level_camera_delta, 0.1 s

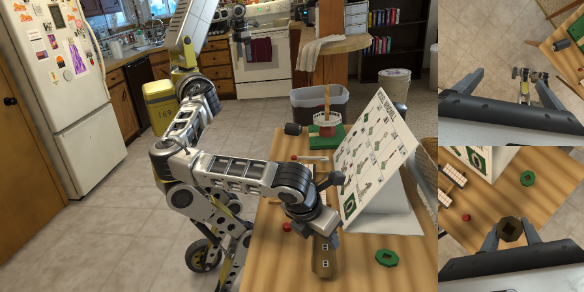R 153 510 523, 34 91 25, 59 0 -81, 45. L 81 286 1543, 0 100 0, 26 0 -96, 110. Base. Camera 624, -7 43 90, 99 16 0

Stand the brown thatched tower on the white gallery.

R513478542500500500489 L500500500 B500500500
